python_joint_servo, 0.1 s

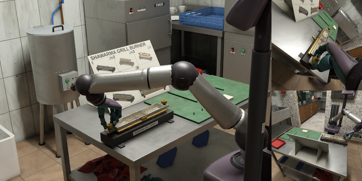R joints -56 45 -19 53 -19 101 118, 502 326 91, 0 0 -100, 20 -98 0, 26, tips 15 27 125, 23 68 125, 7 68 125, -10 40 67, -22 39 60. Torso joints 478. Base. Camera -659 1035 751, 75 -55 -36, -60 -80 -5
arm.servo_j([-0.974, 0.787, -0.328, 0.934, -0.335, 1.763, 2.055])
arm.gripper.move(0.026)
arm.move_thumb(0.015, 0.027, 0.125)
arm.move_index(0.023, 0.068, 0.125)
arm.move_middle(0.007, 0.068, 0.125)
arm.move_ring(-0.010, 0.040, 0.067)
arm.move_little(-0.022, 0.039, 0.060)
torso.move(0.478)
base.move(0.000, 0.000, 0.000)

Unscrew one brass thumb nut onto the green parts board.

arm.servo_j([-0.973, 0.785, -0.328, 0.935, -0.335, 1.763, 2.054])
arm.gripper.move(0.019)
arm.move_thumb(0.015, 0.029, 0.124)
arm.move_index(0.023, 0.064, 0.125)
arm.move_middle(0.007, 0.063, 0.125)
arm.move_little(-0.021, 0.039, 0.060)
